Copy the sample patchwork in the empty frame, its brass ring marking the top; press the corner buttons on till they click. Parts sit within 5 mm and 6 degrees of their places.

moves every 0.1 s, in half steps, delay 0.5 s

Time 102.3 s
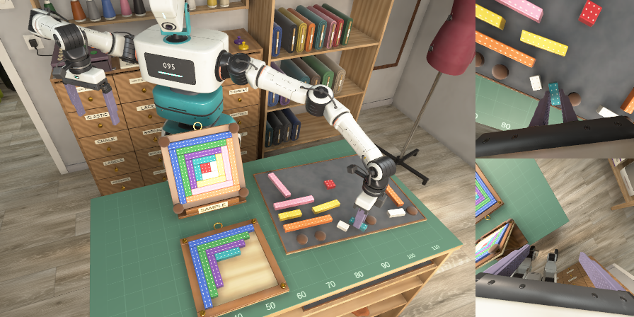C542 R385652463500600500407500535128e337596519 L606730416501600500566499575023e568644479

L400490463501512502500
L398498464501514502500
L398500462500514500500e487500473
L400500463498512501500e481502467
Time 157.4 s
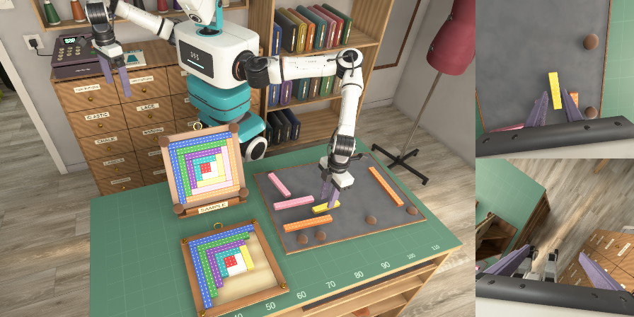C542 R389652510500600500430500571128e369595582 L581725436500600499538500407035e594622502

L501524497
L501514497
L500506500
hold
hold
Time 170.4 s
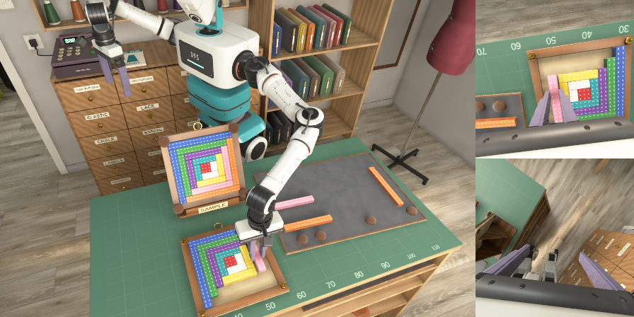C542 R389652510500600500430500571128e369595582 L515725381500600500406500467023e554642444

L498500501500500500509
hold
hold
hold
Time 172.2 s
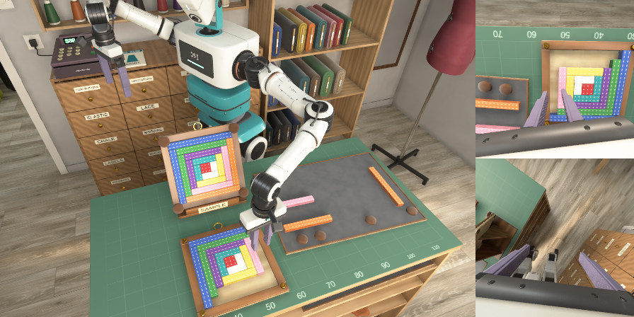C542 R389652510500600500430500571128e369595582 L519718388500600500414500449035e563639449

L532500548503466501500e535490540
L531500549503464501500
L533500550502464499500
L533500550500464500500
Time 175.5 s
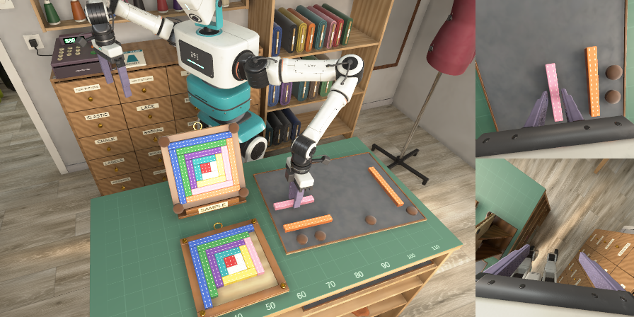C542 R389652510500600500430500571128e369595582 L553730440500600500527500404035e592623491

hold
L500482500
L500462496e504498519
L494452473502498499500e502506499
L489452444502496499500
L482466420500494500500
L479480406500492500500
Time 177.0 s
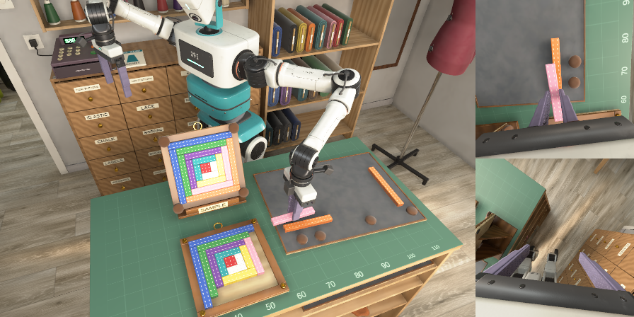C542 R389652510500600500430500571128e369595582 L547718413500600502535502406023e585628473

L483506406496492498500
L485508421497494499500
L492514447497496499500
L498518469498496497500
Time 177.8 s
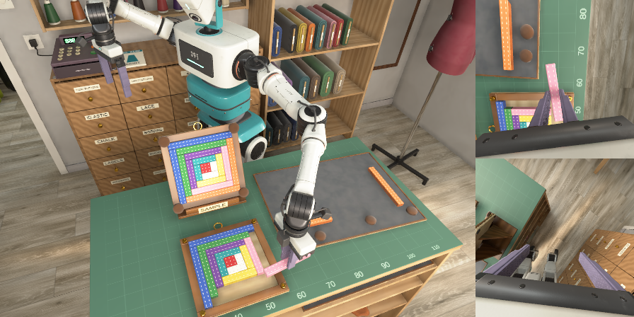C542 R389652510500600500430500571128e369595582 L538719371499600501546502411023e553641443

L502500499 B500500499
B500500489
B500500472
L496498500 B500500456
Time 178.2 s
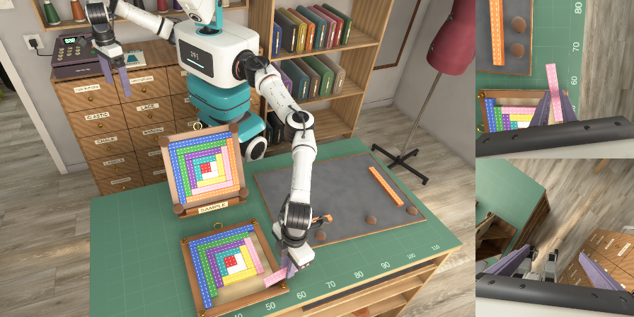C542 R389652510500600500430500571128e369595582 L537721367500600501548500412023e546643440

R497500502 L493498500 B500500451
B500500458
B500500474
L506500499
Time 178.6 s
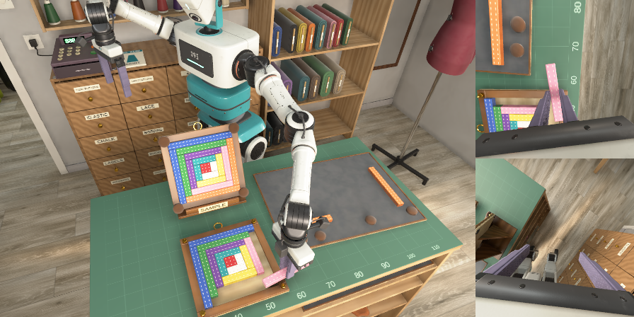C542 R388652510500600500430500572128e369595583 L537721367500600501547500412023e545643440

R503500498 L506502499
hold
L500500500
hold
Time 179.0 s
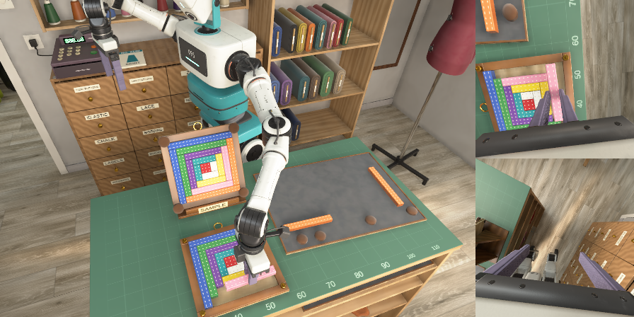C542 R381652525500600500441500581128e372595599 L507721361501600501534500406023e527643432

hold
hold
L499512498
L499524498498500501500
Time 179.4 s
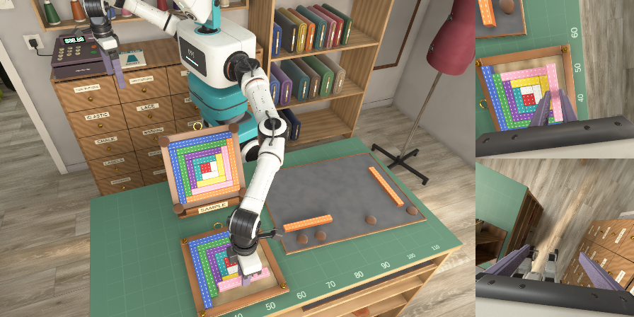C542 R381652526500600500442500582128e373595600 L505722361500600500533500406023e526643432

L497526499
L498522501
L497516502
L495512503
L495506503
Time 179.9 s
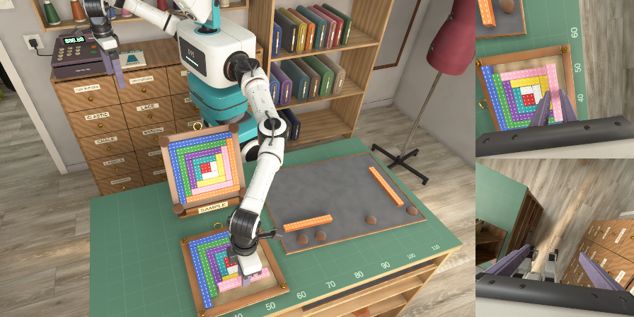C542 R381652526500600500442500582128e373595600 L505722361500600500533500406023e525643432

L497504502500500500510
L498502501500500500509
hold
hold
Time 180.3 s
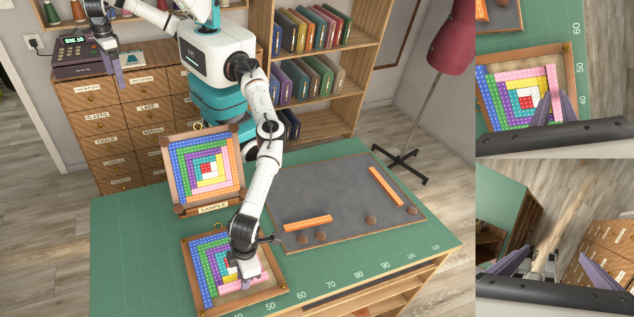C542 R381652526500600500442500582128e373595600 L505727361500600500533500406023e525645432

hold
hold
L504480502501500502503
L510460510
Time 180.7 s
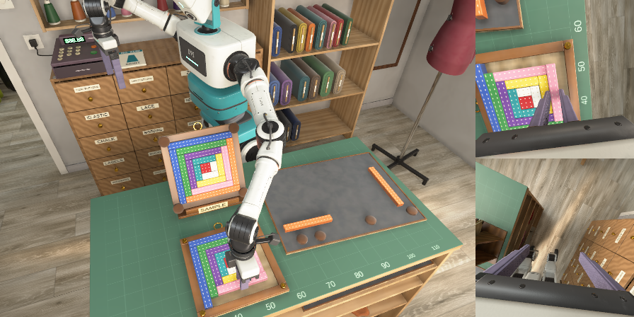C542 R381652526500600500442500582128e373595600 L504728361500600500533500406028e525646432

L532450528500500500500
L554452550
L570462566500502500500
L578476575503504501500
L580488579
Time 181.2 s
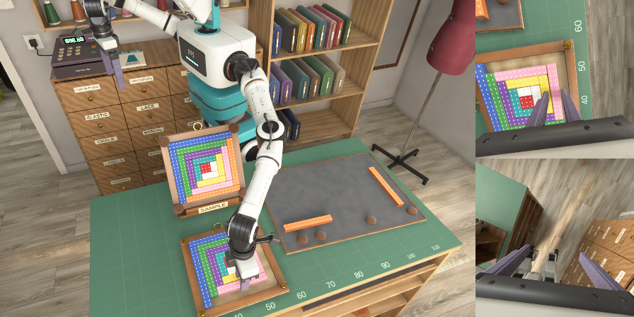C542 R381652526500600500442500582128e373595600 L504727361500600500533500406032e526645432

L581496581503502501500
L582500580e574462568
L582500580503504501500e567468572
L581500578e560470576
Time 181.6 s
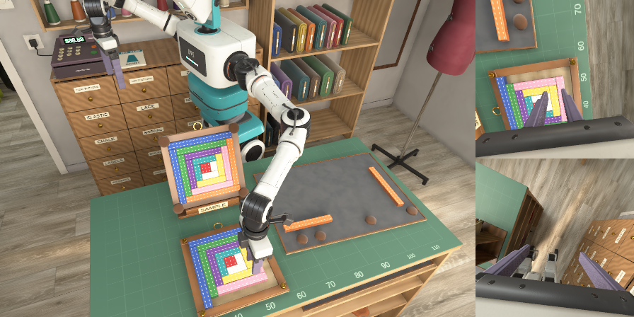C542 R381652526500600500442500582128e373595600 L514717371500600499532499405035e546638439

L581502578e551468577
L581508578502502499500e545474578
L578514575500504500500
L567526565
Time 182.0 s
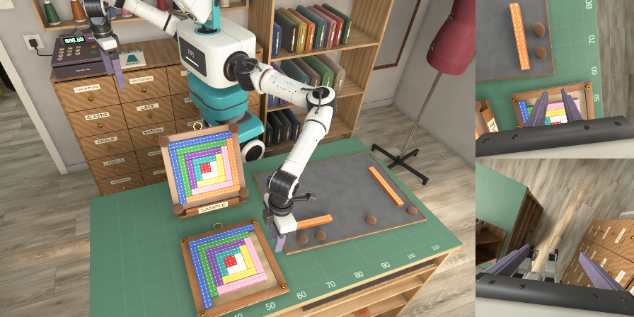C542 R381652526500600500442500582128e373595600 L532715388500600500530500405035e565628453

L553534553
L532536532502502499500
L516532516
L506518506
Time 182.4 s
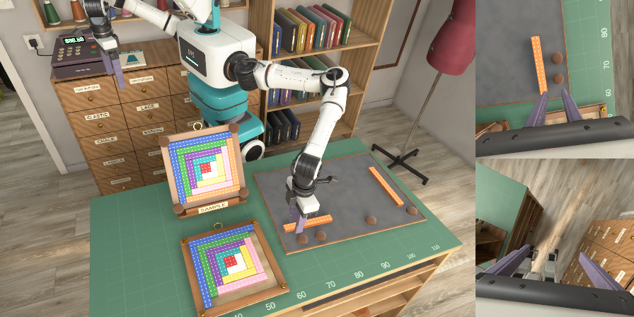C542 R381652526500600500442500582128e373595600 L550716405500600500528500404035e576622470

hold
L500500500
hold
L500502500
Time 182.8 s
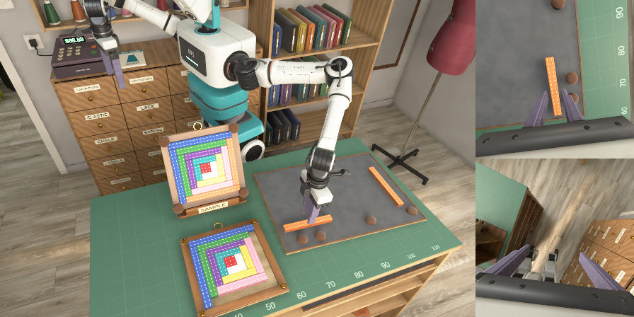C542 R381652526500600500442500582128e373595600 L561723417500600500526500404035e581620480

L501514497e501510497
L501524497e499516491
L501522497
L499516498500498500500
L500508500
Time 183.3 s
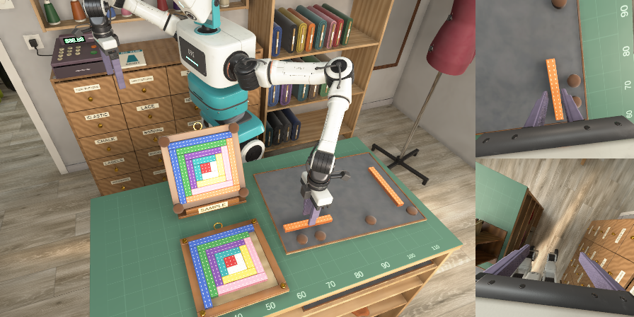C542 R381652526500600500442500582128e373595600 L562725417500600500526500403035e581620480

L500502500
hold
L500500500500500500466
hold
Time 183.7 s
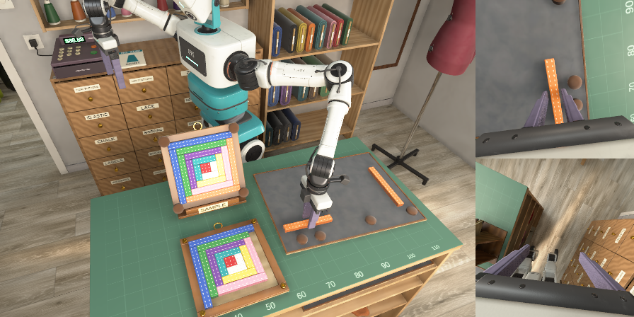C542 R381652526500600500442500582128e373595600 L562729417500600500526500404035e580622478

hold
hold
hold
hold
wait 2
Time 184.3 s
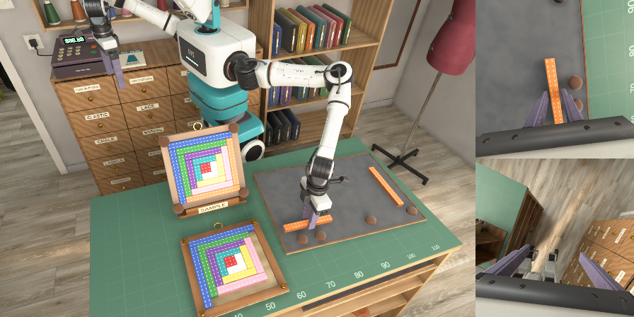C542 R381652526500600500442500582128e373595600 L562730417500600500527500404035e580623478

L500482500
L499464498500498500500
L489458493500488500500
L478462485500476500500
L469472478500468500500
L468480477500466500500
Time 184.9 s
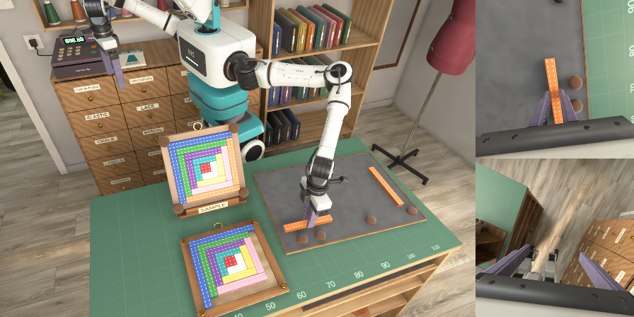C542 R381652526500600500442500582128e373595600 L562730417500600500527500404023e580622478

L468486477500464500500e491508475
L468490477500464500500
L467494475500464500500
L468496477500464500500
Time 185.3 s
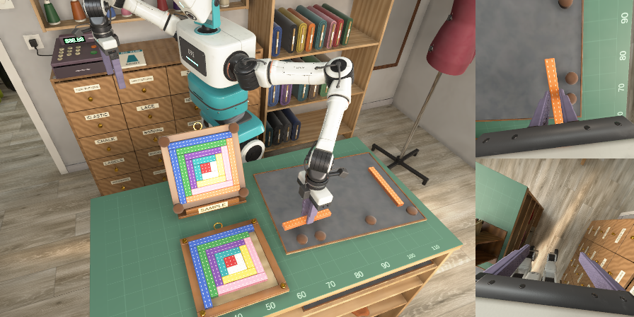C542 R381652526500600500442500582128e373595600 L559721415500600500539500408023e580620479

L468498477500464500500
L468498477498464501500
L466498478500466500500
L468500477500466500500
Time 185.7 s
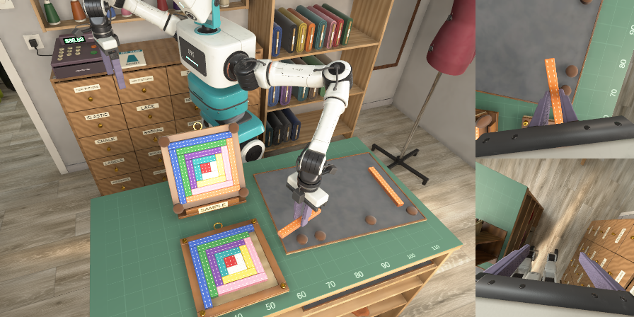C542 R381652526500600500442500582128e373595600 L553718410500600500560500420023e578620474

L468500477500464500500
L465500476498464501500
L468500477500464500500e483514475
L468500477500464500500e483518475
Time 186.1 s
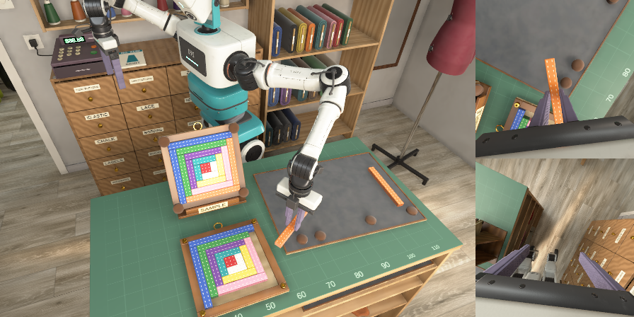C542 R381652526500600500442500582128e373595600 L545718404500600500581500442023e575621468

L468500477500464500500
L468500477499464498500
L468502477499466498500
L466502478498466501500
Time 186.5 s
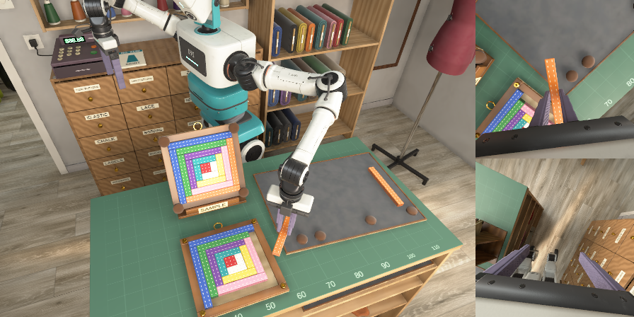C542 R381652526500600500442500582128e373595600 L537718399500600500594500466023e571622462

L468504477498464501500
L468506477500464500500
L471508477500468500500
L476512482500474500500
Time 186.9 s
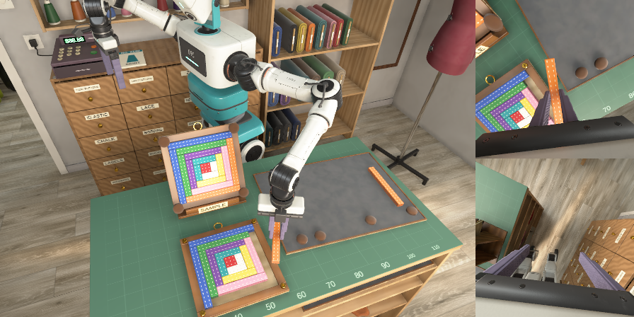C542 R381652526500600500442500582128e373595600 L530718394500600500600500493023e567626456

L482516489500482500500
L490516494500488500500
L495512496
hold
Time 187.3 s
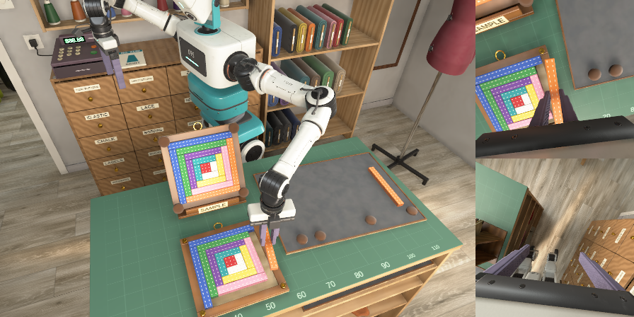C542 R381652526500600500442500582128e373595600 L523719389500600500598500520023e562629451

hold
hold
hold
L500508500500498500500
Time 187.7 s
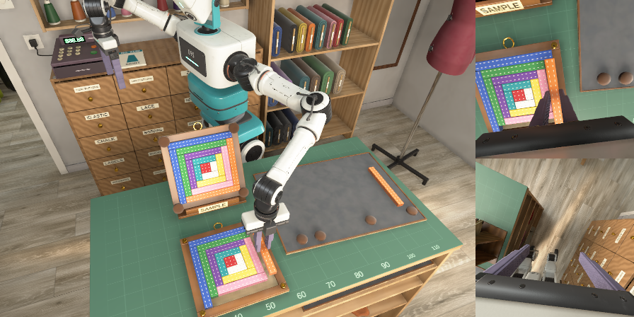C542 R381652526500600500442500582128e373595600 L520722387500600500595500532023e558631447

L500516500
L499518498497498499500
L499516498
L497510502500500500500
L493504504
L493502504
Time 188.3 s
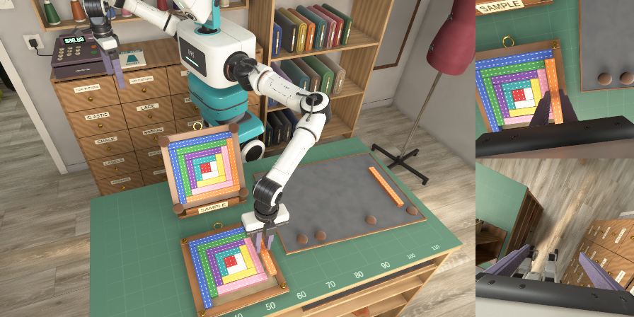C542 R381652526500600500442500582128e373595600 L520723386500600500594500533023e558632447

hold
L498504501
L498508501
L501510502
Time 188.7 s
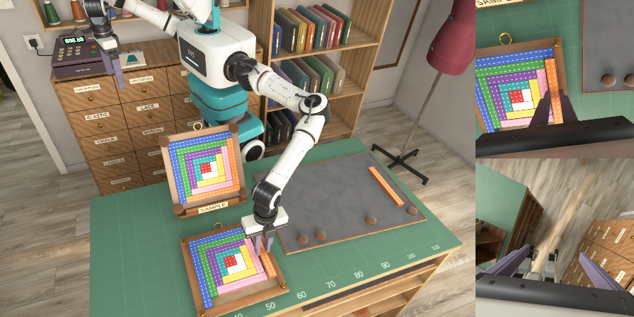C542 R381652526500600500442500582128e373595600 L520726386500600499594500534023e557632446

hold
L501502502
hold
hold
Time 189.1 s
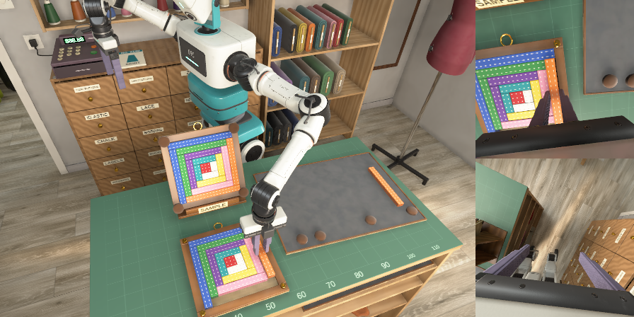C542 R381652526500600500442500582128e373595600 L519727387500600500594500533023e557632446

L501502502500500500510
L501502502500500500509
hold
hold
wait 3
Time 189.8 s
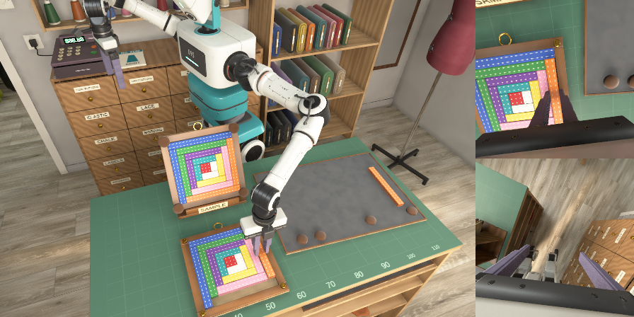C542 R381652526500600500442500582128e373595600 L519728387500600500594500534023e557632446

hold
L504480500500500500503
L516460500
L545452502
L572454505
L592464507502502499500e538480538
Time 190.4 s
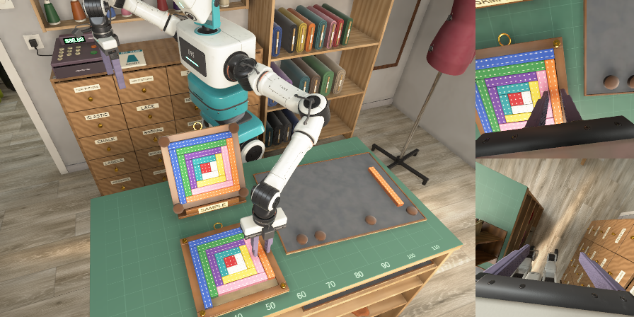C542 R381652526500600500442500582128e373595600 L519728387500600500594500534032e557632446

L603476510
L608488516500502500500
L610496520500502500500
L608498523
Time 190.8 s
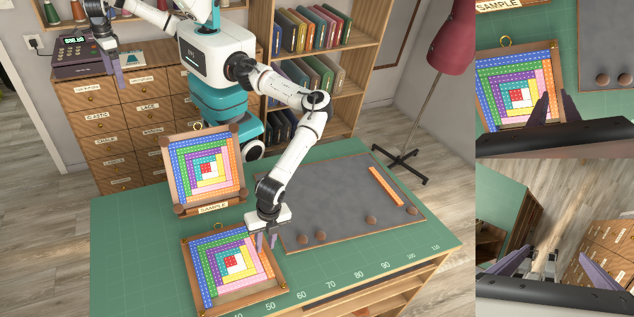C542 R381652526500600500442500582128e373595600 L524721387500600499594500534032e560630449

L605498527e526492538
L604500533500502500500e527498540
L604500537e526498541
L602500541e523496540
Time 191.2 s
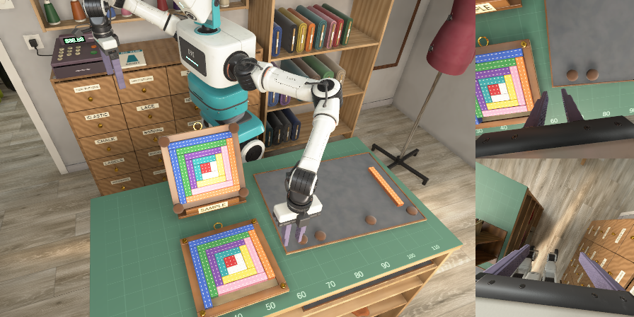C542 R381652526500600500442500582128e373595600 L546715390500600500595500532035e568625458

L599500545502502499500e519498537
L598500550e518500540
L596500555e519504542
L593500557500502500500
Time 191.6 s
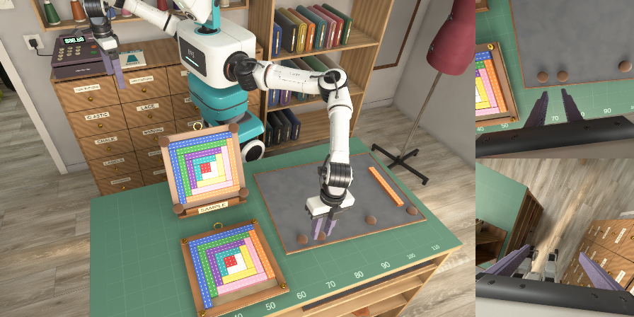C542 R381652526500600500442500582128e373595600 L569715396500600500595500531035e574622466

L590500561
L587500568
L585498571
L581498573499502498500
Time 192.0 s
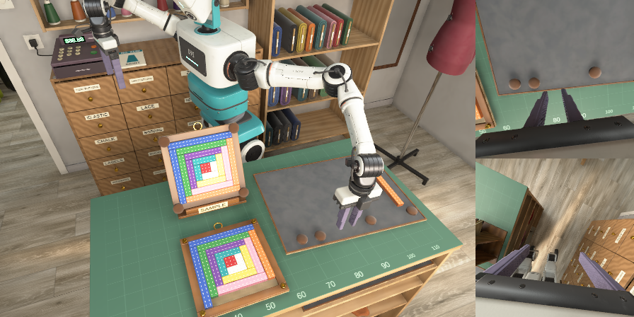C542 R381652526500600500442500582128e373595600 L591715406500600500595500530035e579622475

L579500577e513514548
L576500581502502499500e510518542
L573502583
L567508584
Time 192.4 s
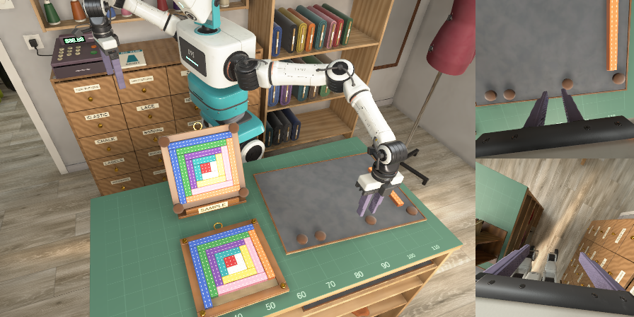C542 R381652526500600500442500582128e373595600 L611715419499600500596501529035e583623484

L562516584500502500500
L554526575
L543534563
L525536539
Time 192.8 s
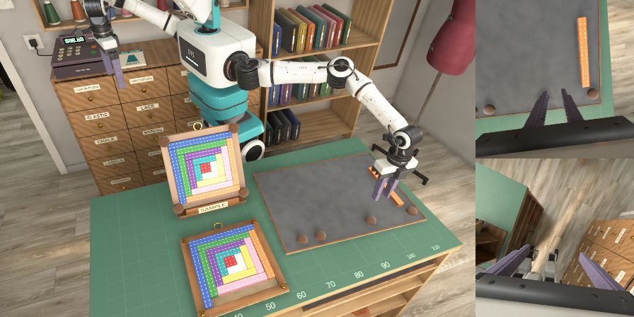C542 R381652526500600500442500582128e373595600 L629715436500600500596500528035e585626494

L513530518
L505518504
hold
L500500500
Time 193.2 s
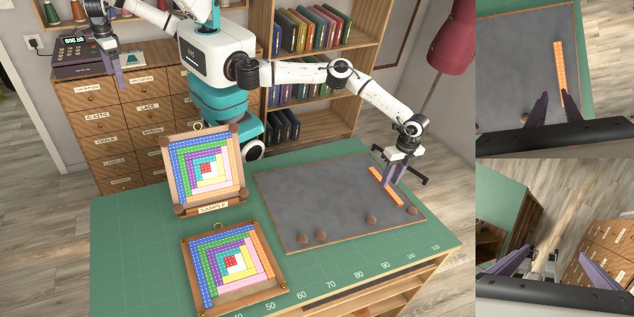C542 R381652526500600500442500582128e373595600 L641718453499600500596501527035e587631501

hold
hold
hold
L500512500
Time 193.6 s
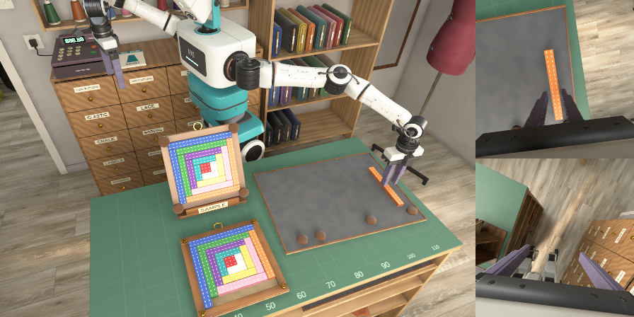C542 R381652526500600500442500582128e373595600 L646725460499600500596501526035e587636501

L502524499
L502526499
L500518500
L500508500499500498500
hold
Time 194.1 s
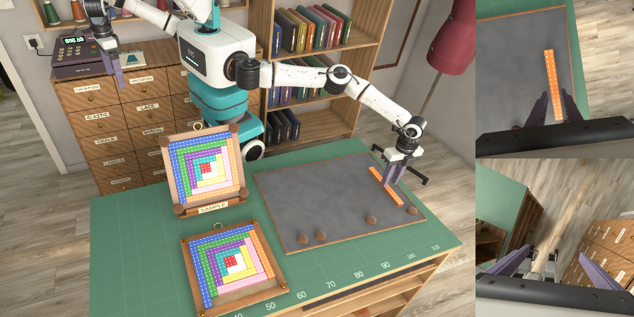C542 R381652526500600500442500582128e373595600 L646725460500600500596500527035e587636501

L500498500
L500498500500500500465
L500500500
hold
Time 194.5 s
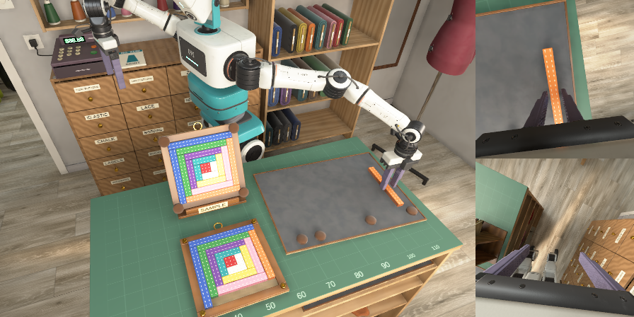C542 R381652526500600500442500582128e373595600 L646730460500600500596500527035e586640500

hold
hold
hold
hold
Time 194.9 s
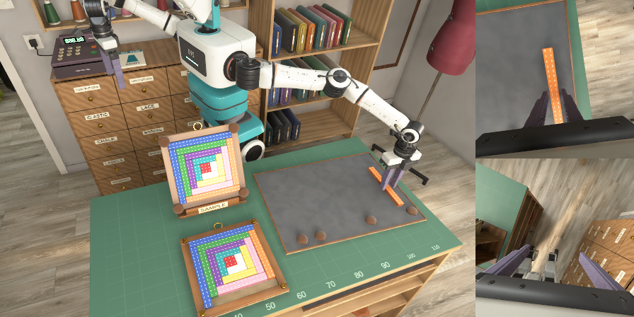C542 R381652526500600500442500582128e373595600 L646730460500600500596500527035e587639501

hold
L500482500
L497464495500502500500
L483452475501508502500
L469452451501514502500
L457464428500520500500
L448480417500526500500
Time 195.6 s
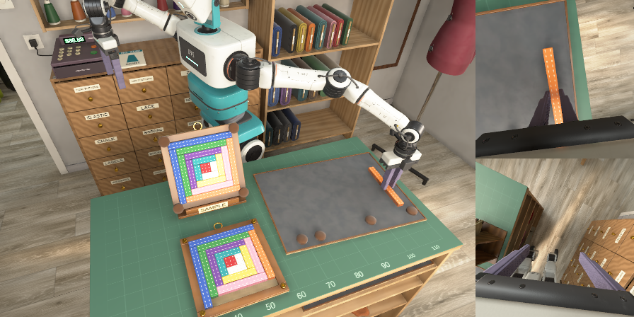C542 R381652526500600500442500582128e373595600 L646730460500600500596500527023e587639500

L441492414500528500500
L439498413500528500500
L437500414500526500500e491502457
L436500417498526501500
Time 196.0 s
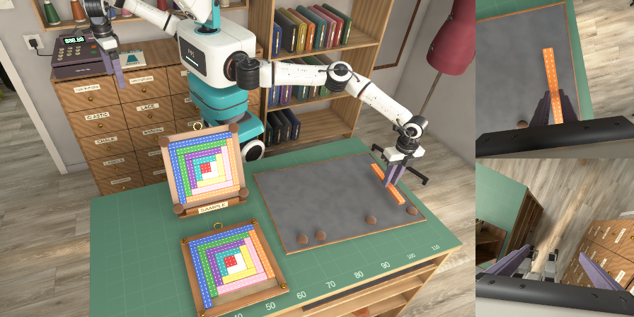C542 R381652526500600500442500582128e373595600 L643720454500600500598500521023e587632500

L434500418499528503500
L433500419500528500500
L429500421500528500500
L428500423500528500500
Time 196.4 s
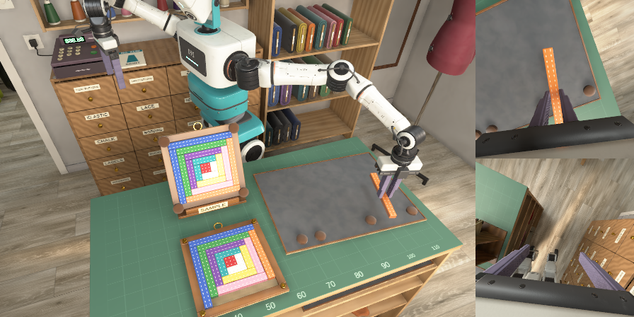C542 R381652526500600500442500582128e373595600 L632718438501600500600499504023e585628492

L428500426498528501500
L424500428498528501500e477510451
L423500429500528500500e471512450
L421500430500526500500e466510445
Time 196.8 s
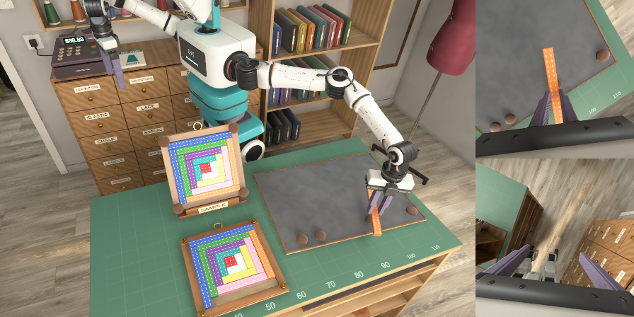C542 R381652526500600500442500582128e373595600 L616718417500600500598500480023e582629481

L420500433500528500500e463510447
L417500435498528501500
L415500436497528499500
L414500439499528498500
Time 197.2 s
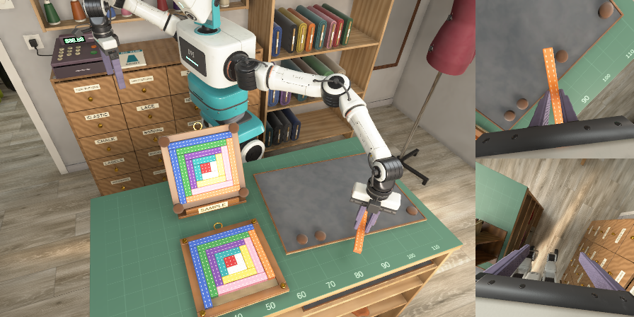C542 R381652526500600500442500582128e373595600 L599718401500600500591500459023e577630470

L413500441500526500500
L413500444500526500500
L411502445500528500500
L410502448500528500500
